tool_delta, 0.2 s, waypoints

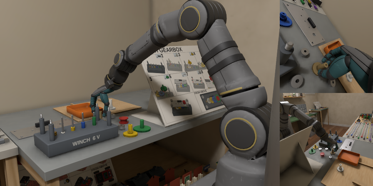R -143 255 871, 0 100 0, -84 0 54, 21, tips 13 22 104, 20 56 105, 5 56 105. Base. Camera 290, 0 20 98, 100 1 0

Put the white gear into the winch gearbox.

R487506454500500517501t500500500i500500500m500500500 B500500500
